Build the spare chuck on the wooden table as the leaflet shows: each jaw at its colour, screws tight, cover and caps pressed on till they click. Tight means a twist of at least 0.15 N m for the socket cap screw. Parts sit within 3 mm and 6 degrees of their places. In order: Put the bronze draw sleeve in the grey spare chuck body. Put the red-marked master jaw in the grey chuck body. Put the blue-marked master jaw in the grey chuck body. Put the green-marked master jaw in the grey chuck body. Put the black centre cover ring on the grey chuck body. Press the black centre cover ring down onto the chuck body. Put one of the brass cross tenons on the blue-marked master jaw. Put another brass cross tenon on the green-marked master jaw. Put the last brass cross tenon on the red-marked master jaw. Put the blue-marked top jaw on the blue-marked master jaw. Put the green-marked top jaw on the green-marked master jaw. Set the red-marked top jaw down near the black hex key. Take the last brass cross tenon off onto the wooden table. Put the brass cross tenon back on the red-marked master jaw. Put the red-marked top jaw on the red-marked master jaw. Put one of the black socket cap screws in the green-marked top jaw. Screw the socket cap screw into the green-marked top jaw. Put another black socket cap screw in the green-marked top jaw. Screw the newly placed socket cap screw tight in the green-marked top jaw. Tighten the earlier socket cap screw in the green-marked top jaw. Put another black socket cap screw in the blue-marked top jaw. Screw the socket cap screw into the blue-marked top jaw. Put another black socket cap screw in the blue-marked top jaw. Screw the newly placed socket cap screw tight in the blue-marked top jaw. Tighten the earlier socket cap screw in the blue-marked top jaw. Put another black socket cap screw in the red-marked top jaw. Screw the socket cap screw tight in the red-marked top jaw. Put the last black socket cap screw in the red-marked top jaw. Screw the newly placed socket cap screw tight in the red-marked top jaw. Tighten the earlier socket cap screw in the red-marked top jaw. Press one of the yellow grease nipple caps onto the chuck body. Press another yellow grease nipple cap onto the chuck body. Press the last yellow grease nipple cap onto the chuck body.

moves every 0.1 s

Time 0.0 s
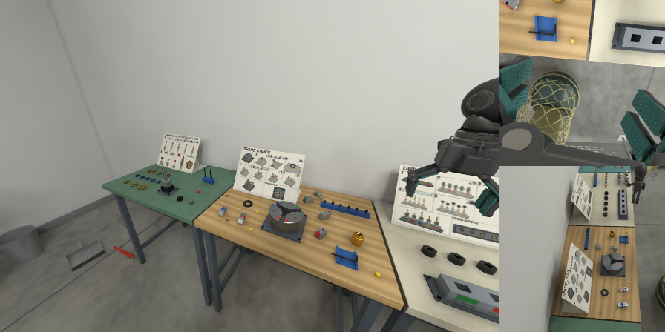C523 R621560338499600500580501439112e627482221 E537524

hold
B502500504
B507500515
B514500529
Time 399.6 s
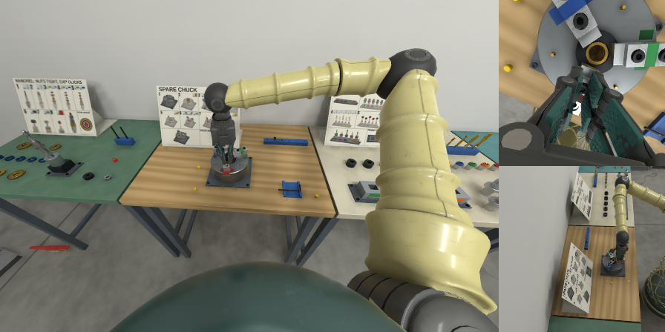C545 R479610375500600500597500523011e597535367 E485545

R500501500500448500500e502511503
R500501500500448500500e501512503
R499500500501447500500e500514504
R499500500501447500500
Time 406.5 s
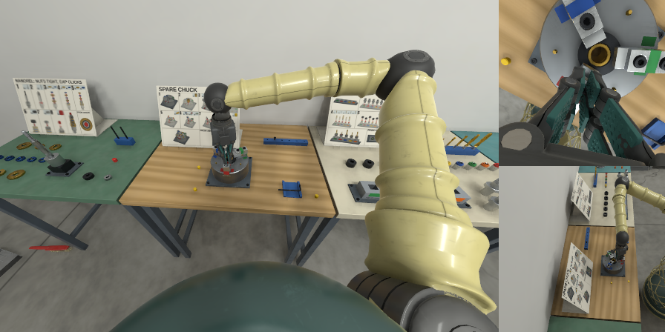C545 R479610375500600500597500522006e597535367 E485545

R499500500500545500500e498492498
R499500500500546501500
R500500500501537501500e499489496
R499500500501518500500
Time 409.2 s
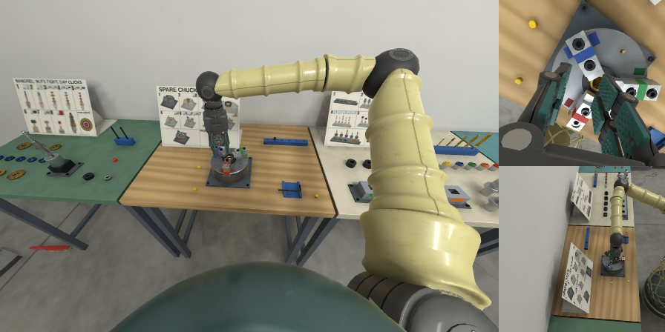C545 R471606386500600499596500528037e589536370 E485545

R487500516501465500503e488510507
R488501515500466500500e489509506
R490503514500468500500e489510506
R492504512501474500500e492510505
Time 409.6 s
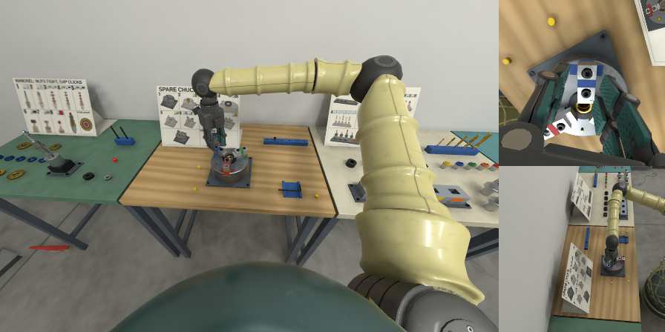C545 R467606393500600499570500572040e584540373 E485545

R494505507501484500500
R497508503500491500500
R499513501500495500500
R499517501500497500500
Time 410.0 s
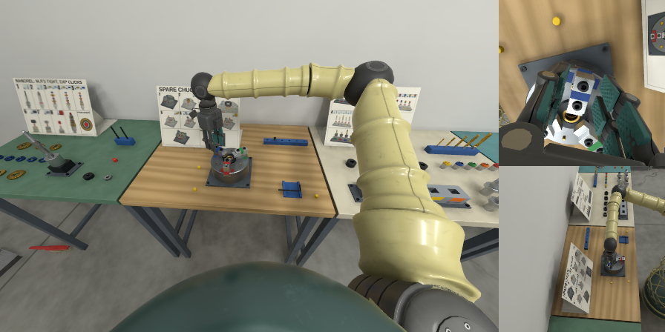C545 R465610395500600500556500583040e582543374 E485545

R499517501
R500514500e501509502
R500509499
R500505500
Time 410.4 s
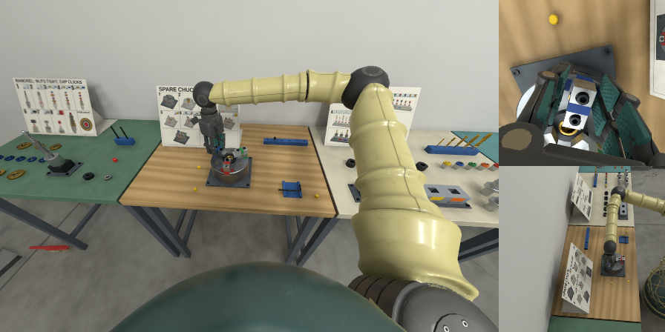C545 R465616396500600500555500583040e582546375 E485545

hold
R499500499500500500481
R500500499
hold
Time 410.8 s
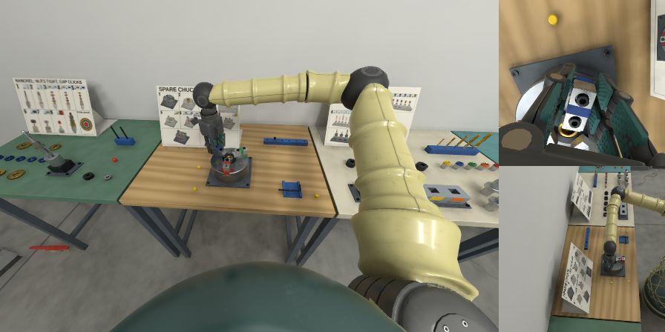C545 R465617396500600500555500584025e582546375 E485545

hold
hold
hold
R500500500500500500500
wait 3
R499500499500500500513
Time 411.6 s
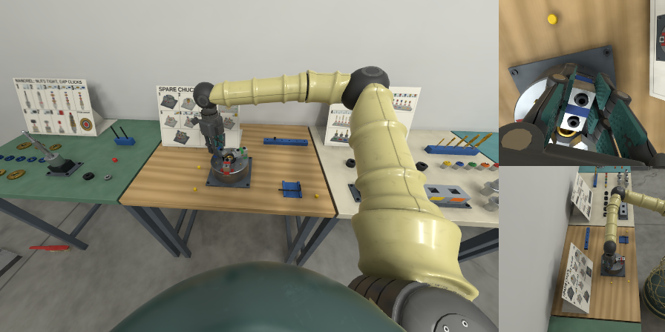C545 R465617396500600500555500584025e582546375 E485545

hold
hold
R500499500
R500498500
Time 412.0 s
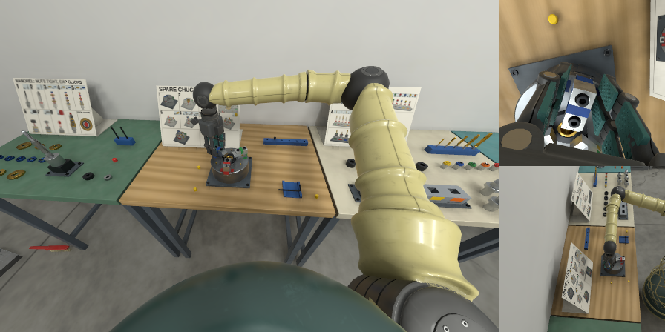C545 R465616396500600500555500584038e582546375 E485545

R500494499
R500488499500501500500
R502480501
R508476506e508492496
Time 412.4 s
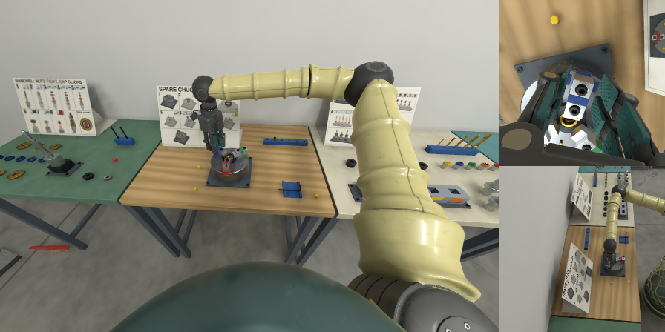C545 R465612396500600500555500583038e582543374 E485545

R521480513e519496494
R533488520500500500497e527502493
R541495526e532504491
R545499528e534506490
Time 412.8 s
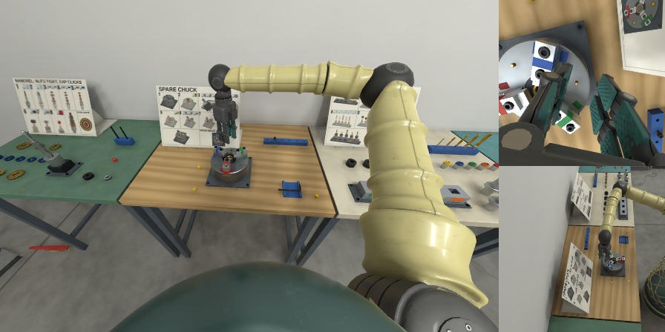C545 R481606406500600500555500583035e593543371 E485545

R547502529e534506489
R546505529e531509490
R545511528e529511490
R545516528500500499497e528513490
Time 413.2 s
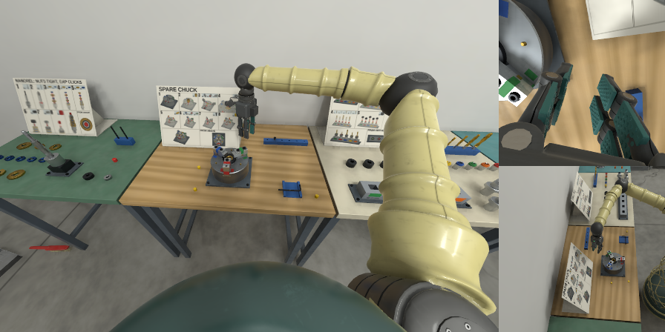C545 R501609418500600500555501583035e607547366 E485545

R544518527e524512491
R544518528e523513491
R544518528e521512491
R544519527e520513491
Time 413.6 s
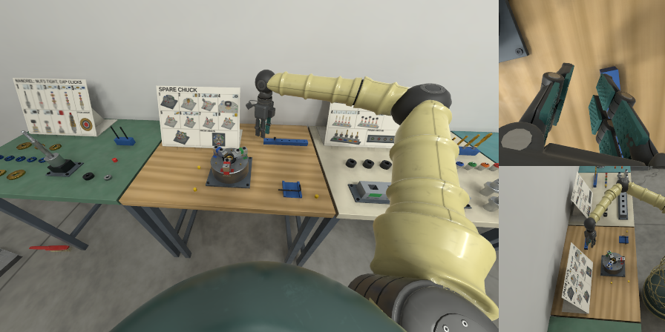C545 R521618430500600499555501584032e617553363 E485545

R542518526e518511491
R537515523e514509493
R527511517e510507495
R516506509
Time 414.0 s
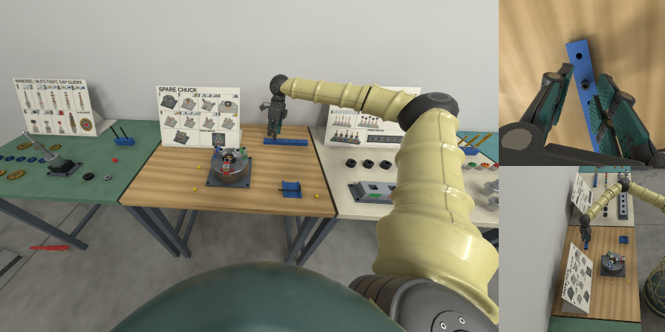C545 R534624439500600499555501583032e623558360 E485545

R507502504
hold
hold
hold
R499503499501500500494
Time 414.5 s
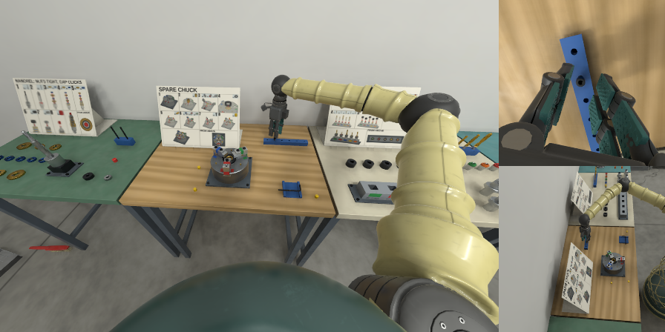C545 R536624440500600500555500583032e624558359 E485545

R499507498501500500488
R500511498
R500512499
R500510499
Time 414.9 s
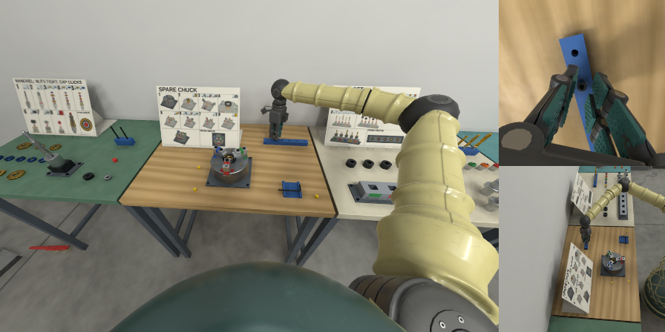C545 R536629439500600500555500583020e624559359 E485545

R499506499
R499502499
hold
R500500500500500500480
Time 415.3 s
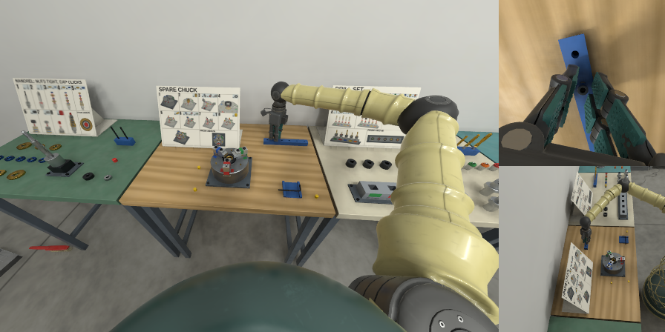C545 R536630439500600500555500583020e624559359 E485545

hold
hold
hold
hold
hold
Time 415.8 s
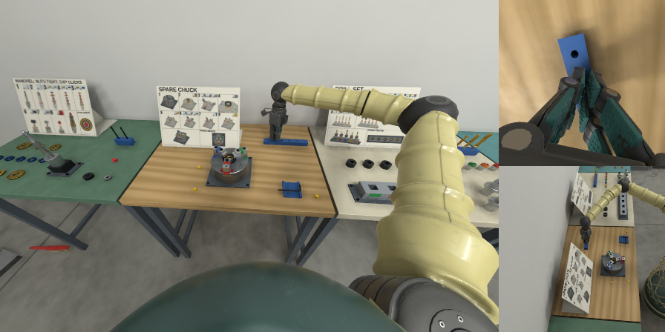C545 R536631439500600500555500583006e624559359 E485545

R499495500
R499490499
R499483499e501498499
R498477498
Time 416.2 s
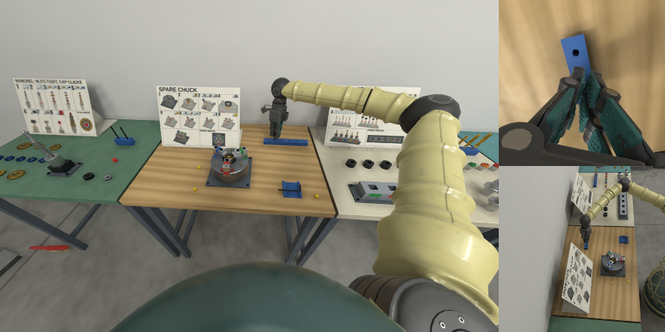C545 R536625439500600500555500583006e624559359 E485545

R494475492499499500500
R486475483500496500500
R478477473500494500500
R473478466500493500500e498490499
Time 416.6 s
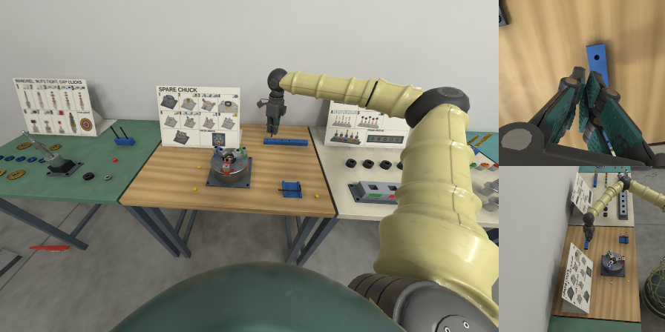C545 R529615430500600501550499587006e625553358 E485545

R470479462499492500500e496493501
R469480461499492500500e494492502
R469480461499491500500e491489503
R468480461499491500500e490487503
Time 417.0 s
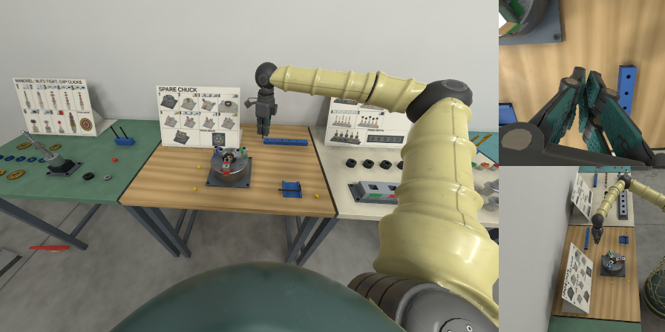C545 R516606414500600501538499593005e623549358 E485545

R468481461499492500500e488487504
R468483460499492500500e487489505
R468487460499491500500e486491506
R467492459499491500500e484491507
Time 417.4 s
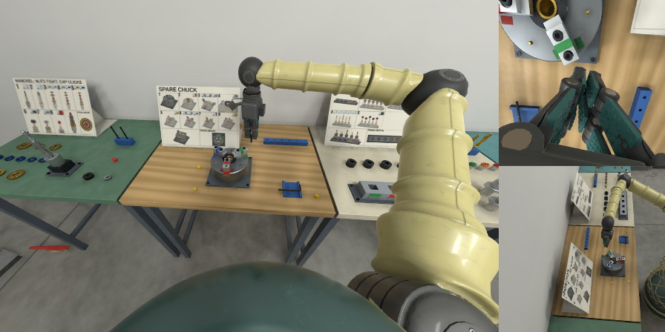C545 R504600399500600501527499596004e617544360 E485545

R466497458499492500500e481491508
R466499458500492500500e479492509
R466500458500492500500e477494510
R467501459499492501500e475494510
